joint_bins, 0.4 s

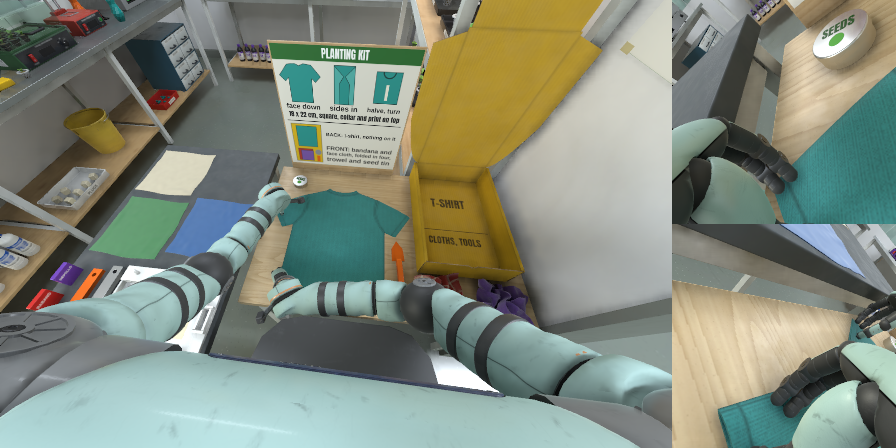R joints 42 -10 -90 66 22 -71 95, 282 198 795, 1 1 -100, 85 53 2, 34, tips 13 16 104, 18 62 105, 3 63 105. L joints 33 13 -14 51 5 -63 75, 571 283 795, 1 1 -100, -84 -55 -2, 34, tips 12 -16 104, 18 -62 105, 4 -63 105. Torso joints 370. Base. Head 7 55. Camera 75 10 1489, 54 6 -84, 12 -99 0

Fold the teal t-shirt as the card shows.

128 128 128 126 127 130 128 107 128 128 128 128 128 128 128 128 128 130 128 127 122 127 132 128 106 129 127 129 128 128 128 128 128 128 128 128 128 128 128 128
